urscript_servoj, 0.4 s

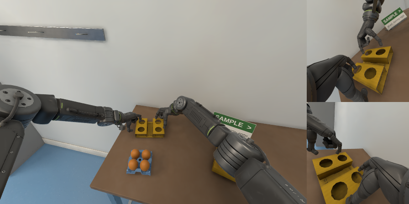R joints 70 2 -64 33 86 -52 -10, 677 29 51, -20 30 -93, 83 55 0, 51, tips 9 -6 103, 11 77 106, 5 37 63, -8 33 55, -18 33 51. L joints 103 33 -143 82 67 5 54, 636 152 48, 12 -27 -96, -84 48 -24, 38, tips 12 -4 96, 13 -73 97, 5 -37 63, -8 -34 56, -18 -33 50. Torso joints 733. Base. Camera 145 11 569, 81 8 -58, 10 -100 0
servoj([1.2245, 0.0417, -1.1187, 0.5687, 1.4960, -0.9066, -0.1758]) # right
rq_move(95) # right
set_thumb([0.009, -0.006, 0.103]) # right
set_index([0.011, 0.077, 0.106]) # right
set_middle([0.005, 0.037, 0.063]) # right
set_ring([-0.008, 0.033, 0.055]) # right
set_little([-0.018, 0.033, 0.051]) # right
servoj([1.7975, 0.5739, -2.4905, 1.4285, 1.1732, 0.0927, 0.9509]) # left
rq_move(134) # left
set_thumb([0.012, -0.004, 0.096]) # left
set_index([0.013, -0.073, 0.097]) # left
set_middle([0.005, -0.037, 0.063]) # left
set_ring([-0.008, -0.034, 0.056]) # left
set_little([-0.018, -0.033, 0.050]) # left
set_torso([0.733])
set_base([0.000, 0.000, 0.0000])

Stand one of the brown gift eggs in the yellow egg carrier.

servoj([1.2580, 0.3093, -1.1972, 1.0198, 1.4884, -0.9705, 0.0903]) # right
rq_move(65) # right
set_thumb([0.012, -0.010, 0.103]) # right
set_index([0.013, 0.089, 0.104]) # right
servoj([1.8304, 0.5492, -2.5968, 1.0911, 0.4234, 0.4136, 1.7770]) # left
rq_move(135) # left
set_thumb([0.012, -0.005, 0.096]) # left
set_index([0.013, -0.074, 0.097]) # left
set_middle([0.006, -0.037, 0.063]) # left
set_ring([-0.008, -0.033, 0.055]) # left
set_little([-0.018, -0.033, 0.051]) # left
set_base([0.000, 0.000, -0.0001])
